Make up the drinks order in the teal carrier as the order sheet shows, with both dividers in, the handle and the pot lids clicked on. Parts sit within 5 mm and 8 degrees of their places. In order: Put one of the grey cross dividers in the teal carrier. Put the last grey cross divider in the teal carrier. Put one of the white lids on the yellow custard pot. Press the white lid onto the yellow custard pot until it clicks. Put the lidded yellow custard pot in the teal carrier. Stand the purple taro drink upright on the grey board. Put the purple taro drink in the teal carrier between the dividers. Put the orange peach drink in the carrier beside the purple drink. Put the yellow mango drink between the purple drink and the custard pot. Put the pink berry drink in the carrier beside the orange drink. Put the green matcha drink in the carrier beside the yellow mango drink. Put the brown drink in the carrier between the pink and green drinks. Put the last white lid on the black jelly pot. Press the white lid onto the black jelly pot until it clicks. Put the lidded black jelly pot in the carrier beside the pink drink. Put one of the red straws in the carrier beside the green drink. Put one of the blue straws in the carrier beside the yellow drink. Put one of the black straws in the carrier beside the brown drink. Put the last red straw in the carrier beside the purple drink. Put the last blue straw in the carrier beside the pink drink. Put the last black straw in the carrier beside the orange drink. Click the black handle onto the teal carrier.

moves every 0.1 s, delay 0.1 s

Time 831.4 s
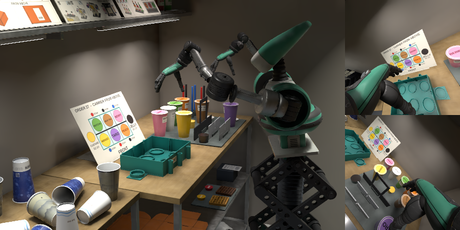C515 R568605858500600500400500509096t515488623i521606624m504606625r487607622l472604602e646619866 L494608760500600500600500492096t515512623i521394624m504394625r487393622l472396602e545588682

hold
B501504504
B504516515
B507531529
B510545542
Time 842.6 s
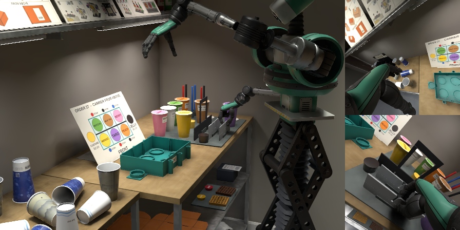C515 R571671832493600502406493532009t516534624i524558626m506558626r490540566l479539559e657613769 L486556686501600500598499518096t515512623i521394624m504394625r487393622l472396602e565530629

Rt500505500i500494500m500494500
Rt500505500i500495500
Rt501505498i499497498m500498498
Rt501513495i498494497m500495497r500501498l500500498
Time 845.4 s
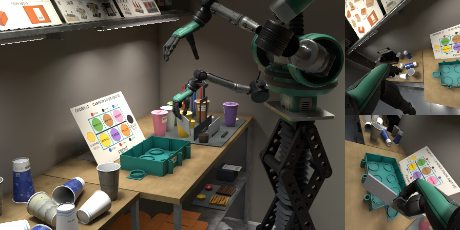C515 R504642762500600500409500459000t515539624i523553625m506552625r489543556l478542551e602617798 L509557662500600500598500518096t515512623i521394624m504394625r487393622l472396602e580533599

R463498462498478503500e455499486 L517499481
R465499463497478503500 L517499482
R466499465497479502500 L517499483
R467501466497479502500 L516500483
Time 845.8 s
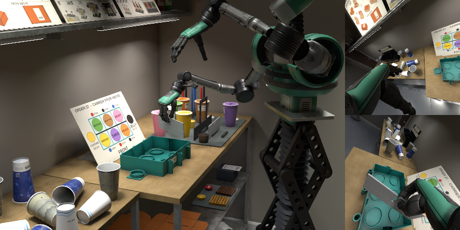C515 R490642749498600498423497436000t515539624i523553625m506552625r489543556l478542551e587616794 L515556655500600500598500518096t515512623i521394624m504394625r487393622l472396602e585534594

R469502467498478502500 L515500483
R469503468498478502500 L515500484
R470504469498479502500 L514499485
R472506470498480502500 L513499486
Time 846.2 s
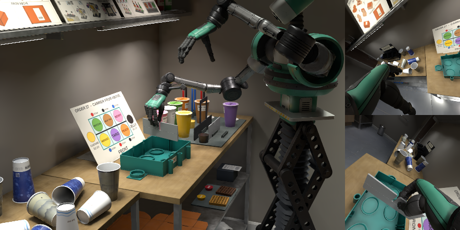C515 R477643735498600496447495416000t515539624i523553625m506552625r489543556l478542551e570612784 L521556648500600500598500518096t515512623i521394624m504394625r487393622l472396602e592537588

R478508475498483501500 L512500487
R484511482499487501500 L511500488
R492514490499493501500 L510500490
R497515495 L510499492
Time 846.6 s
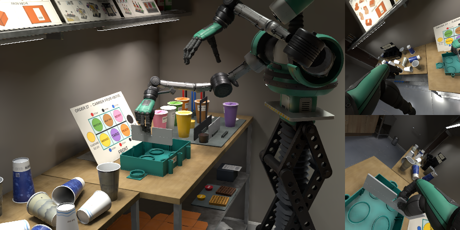C515 R469647726498600494467494406000t515539624i523553625m506552625r489543556l478542551e556604773 L526556643500600500598500518096t515512623i521394624m504394625r487393622l472396602e598538584

R500511499 L508499493
L506499494
L504500496
R500500500 L502500497
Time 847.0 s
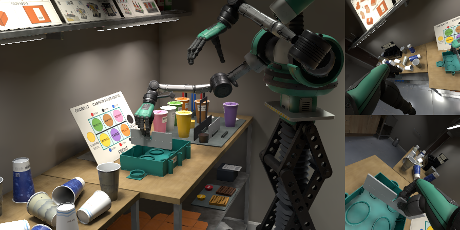C515 R469651726498600493468493406000t515539624i523553625m506552625r489543556l478542551e556604771 L529556640501600500598499518096t515512623i521394624m504394625r487393622l472396602e602540582

hold
hold
hold
R502500499500501502500
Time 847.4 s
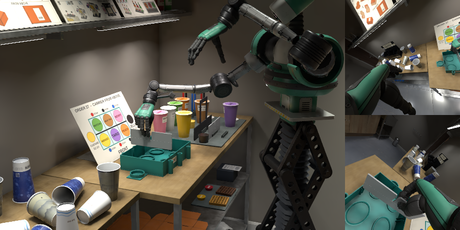C515 R469651726498600493467493406000t515539624i523553625m506552625r489543556l478542551e556604771 L529556639501600500598499518096t515512623i521394624m504394625r487393622l472396602e602540582

R503500498500503503500t501519493 L501500500
R504500498499503503500
R503499498499502503500
R502501499
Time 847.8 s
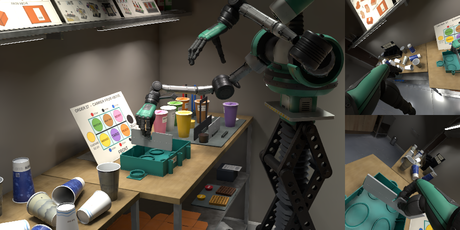C515 R470651725494600493465491407000t514539624i523553625m506552625r489543556l478542551e558607772 L529557639501600500598499518096t515512623i521394624m504394625r487393622l472396602e602540581

R500502500
hold
hold
hold
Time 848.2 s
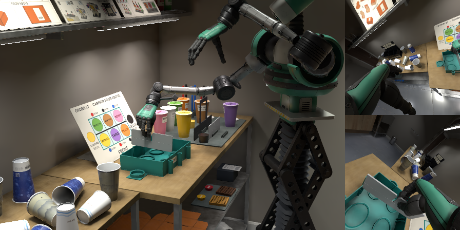C515 R470652725493599493464491407000t514539624i523553625m506552625r489543556l478542551e559608772 L529557639501600500598499518096t515512623i521394624m504394625r487393622l472396602e602540581

R501499500501501500500
R501500500501502500500
R501503500
R500507500500501500500
R500509500
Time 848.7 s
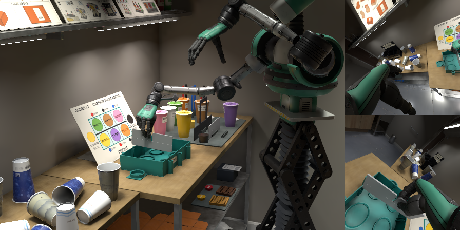C515 R470652725492600494463491408000t514539624i523553625m506552625r489543556l478542551e560608773 L529557639501600500598499518096t515512623i521394624m504394625r487393622l472396602e602540581

R500509500
R502508499
R503508498
R502509499500500499500
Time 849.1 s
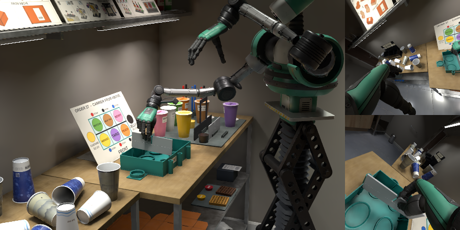C515 R470656725492600494462491408000t514539624i523553625m506552625r489543556l478542551e560609772 L529557639501600500598499518096t515512623i521394624m504394625r487393622l472396602e602540581

R500510500499500498500
R498513501498500497500
R498517501
R498519501499500498500
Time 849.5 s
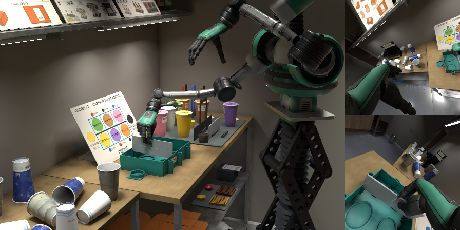C515 R470662725496600492462491408000t514539624i523553625m506552625r489543556l478542551e559608769 L529557639501600500598499518096t515512623i521394624m504394625r487393622l472396602e602540581

R499520501
R499519501
R500518501
R500511500
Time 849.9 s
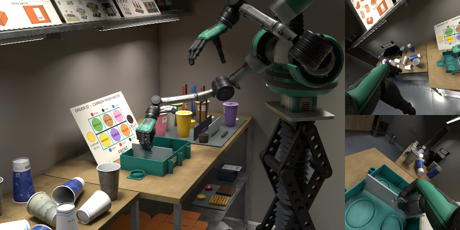C515 R470669725497600491462491408000t514539624i523553625m506552625r489543556l478542551e558607767 L529557639501600500598499518096t515512623i521394624m504394625r487393622l472396602e602540581

hold
R500501501
hold
Rt502515494i499492497m500492496
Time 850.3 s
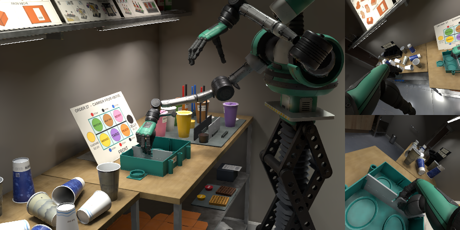C515 R470672725497600491462491408000t514539624i523553625m506552625r489543556l478542551e557607766 L530556639501600500598499518096t515512623i521394624m504394625r487393622l472396602e602540581

R500500500t500505498i500497499m500497499
R500499500t500499500i500501500m500501500
R500498500t500499500
R500495501t500499500i499502500m500502500
R500486500t500498500i499502500m500502500
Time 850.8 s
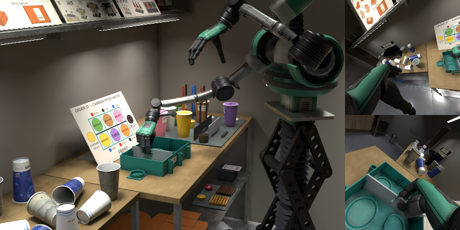C515 R470672725497600492462491408003t514537624i524554625m506554626r489543556l478542551e557607766 L529557639501600500598499518096t515512623i521394624m504394625r487393622l472396602e602540581

R501475501t500495500i500506500m500507500r500499501l500499501
R502461504t500490500i500511500m500512500r500499502
R503452512500501499500t501489500i501513500m500513500r500500505l501498505
R505456530501502499500r500499504l501499503
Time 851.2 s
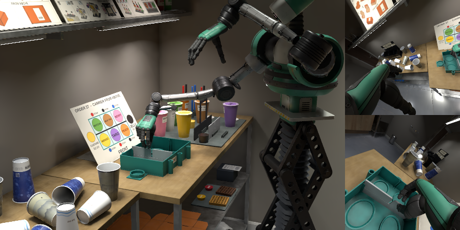C515 R470662726497600492462491408015t514531624i523561625m506561626r490542557l478541552e559608770 L529557639501600500598499518096t515512623i521394624m504394625r487393622l472396602e602540581

R510467547502504499500r500499507l501499505
R514475556503505498500i500501500l501499504
R516480559504506497500r500499504l501499504
R518482559505508496500r500500502l500500502
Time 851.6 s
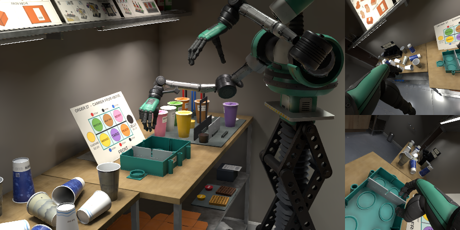C515 R474646746497600496456495410031t515524624i524570625m506570626r490541565l479539558e566607786 L529557639501600500598499518096t515512623i521394624m504394625r487393622l472396602e602540581

R521484558506510496500
R524485557506511495500
R526486556506512495500
R529487555505514496500
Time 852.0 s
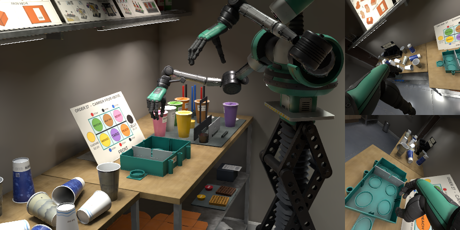C515 R482640767502600503445503417031t515524624i524570625m506570626r490540566l478539559e573606797 L529557639501600500598499518096t515512623i521394624m504394625r487393622l472396602e602540581

R532487554504515496500
R535488552503517497500
R537488550501518498500e543498519
R540488548499519500500e546505510
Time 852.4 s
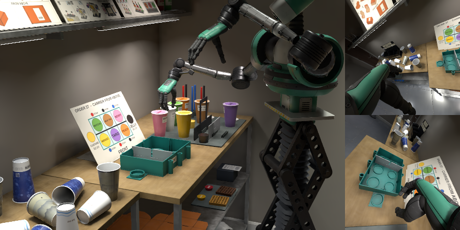C515 R495635790507599508428511431031t515524624i524570625m506570626r490541566l478539560e588602810 L529557639501600500598499518096t515512623i521394624m504394625r487393622l472396602e602540581

R542488546498521502500
R542489542498521503500
R542490539498521504500
R543492536498521504500
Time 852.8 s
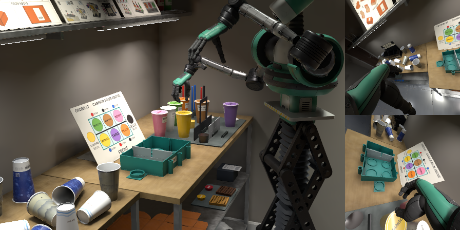C515 R512629809506600503411506454031t515523624i524570625m506570626r490541566l478539560e608606811 L529557639501600500598499518096t515512623i521394624m504394625r487393622l472396602e602540581

R543494533498522504500
R543496530499521504500
R543498528499521504500
R543502526500522504500
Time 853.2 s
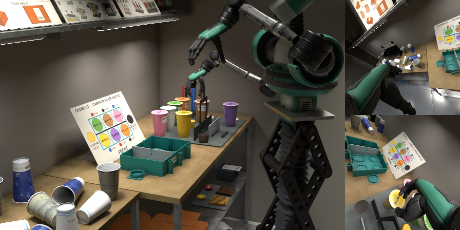C515 R532626824498600500401498487031t515523624i524570625m506570626r490541566l478539560e629613801 L529557639501600500598499518096t515512623i521394624m504394625r487393622l472396602e602540581

R543507524500522503500
R542516522500521502500
R539525520500520501500
R530536515500516501500
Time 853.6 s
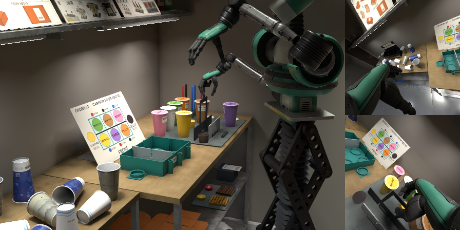C515 R547629833493600501401493514031t515523624i524570625m506570626r490541566l478539560e638617790 L530556639501600500598499518096t515512623i521394624m504394625r487393622l472396602e602540581

R521546510500511500500
R510554504500506499500
R503555501
R500545500
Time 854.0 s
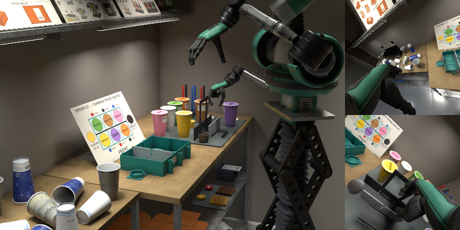C515 R557647837493600502405493531031t515523624i524570625m506570626r490541566l478539560e644620777 L530556639501600500598499518096t515512623i521394624m504394625r487393622l472396602e602540581

R500531500
R500516500
R500506500
hold
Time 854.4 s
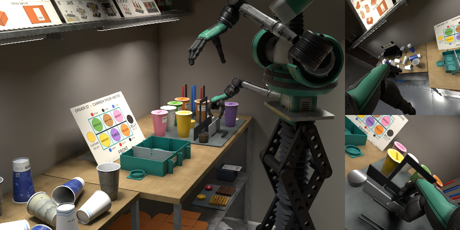C515 R557662837494600502405493531031t515523624i524570625m506570626r490541566l478539560e643621773 L529557639501600500598499518096t515512623i521394624m504394625r487393622l472396602e602540581

hold
hold
R500509501500500501500t500505500i500495500m500494500
R499518501
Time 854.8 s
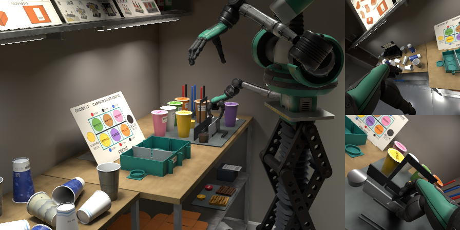C515 R557662837493600502405493531031t515524624i524569625m506569626r490541566l478539560e643621773 L529557639501600500598499518096t515512623i521394624m504394625r487393622l472396602e602540581

R499522501t500505500i500495500m500494500
R500519501t500504500i500495500m500494500
R500512500t500504500i500495500m500494500
Rt500504500i500494500m500494500
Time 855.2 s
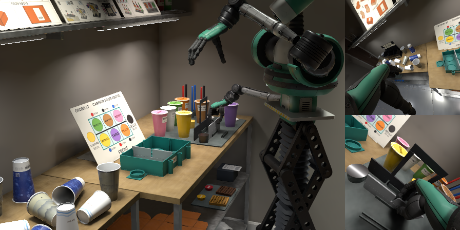C515 R557671837493600502405493531015t515531624i524561626m506560626r490541566l478539560e642622772 L529557639501600500598499518096t515512623i521394624m504394625r487393622l472396602e602540581

Rt500504500i500494500m500494500
Rt500504500i500494500m500494500
Rt500504500i500494500m500494500
Rt500505500i500494500
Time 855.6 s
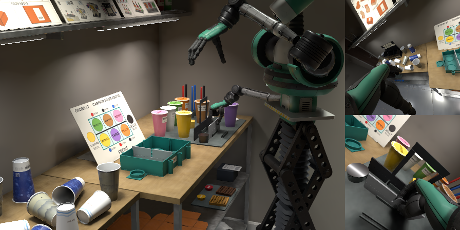C515 R557671837493600502405492531004t515535624i524555626m506553626r490541566l478539560e642622772 L530557639501600500598499518096t515512623i521394624m504394625r487393622l472396602e602540581

Rt500503500m500498499
Rt500508497i498496498m500496497r500500499
Rt501516494i497493496m500492495r500500497l501500497
Rt502522491i497490495m499490494
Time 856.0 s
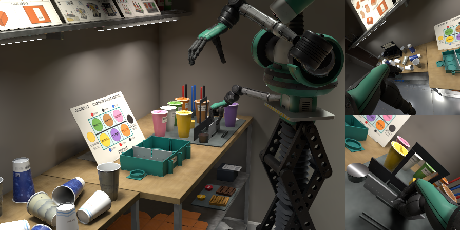C515 R557671837493600502405493531000t515537624i523552626m507551625r490541565l479539559e642622772 L530557639501600500598499518096t515512623i521394624m504394625r487393622l472396602e602540581

R500498500t502520492r500500497
R500489500t502521492i498489496m499490495r500500497l501500498
R500479499l501501498e501499500
R500471495500499500500r500500497l500500498e503498501
